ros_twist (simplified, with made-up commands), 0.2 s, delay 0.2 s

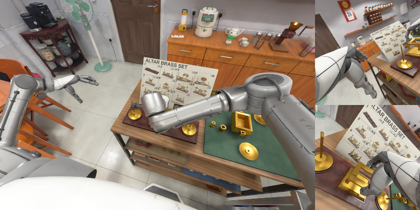R 501 129 116, 2 -5 -100, 100 -1 2, 68, tips 12 8 134, 25 93 135, 7 93 135, -11 46 60. L 467 524 177, 25 -38 -89, -88 30 -38, 104, tips 9 10 133, 25 -112 135, 6 -113 135, -11 -113 131. Base. Camera 128 27 651, 60 19 -78, 30 -95 0

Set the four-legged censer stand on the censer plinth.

right_twist: {linear: {x: 0.003, y: 0.000, z: -0.014}, angular: {x: 0.00, y: 0.00, z: 0.00}}
right_gripper: {position: 0.053}
right_thumb: {thumb_x: 0.000, thumb_y: 0.000, thumb_z: 0.000}
right_index: {index_x: 0.000, index_y: 0.000, index_z: 0.000}
right_middle: {middle_x: 0.000, middle_y: 0.000, middle_z: 0.000}
right_ring: {ring_x: 0.000, ring_y: 0.000, ring_z: 0.000}
left_twist: {linear: {x: 0.000, y: 0.000, z: 0.000}, angular: {x: 0.00, y: 0.00, z: 0.00}}
left_gripper: {position: 0.104}
left_thumb: {thumb_x: 0.000, thumb_y: 0.000, thumb_z: 0.000}
left_index: {index_x: 0.000, index_y: 0.000, index_z: 0.000}
left_middle: {middle_x: 0.000, middle_y: 0.000, middle_z: 0.000}
left_ring: {ring_x: 0.000, ring_y: 0.000, ring_z: 0.000}
cmd_vel: {linear: {x: 0.000, y: 0.000}, angular: {z: 0.00}}
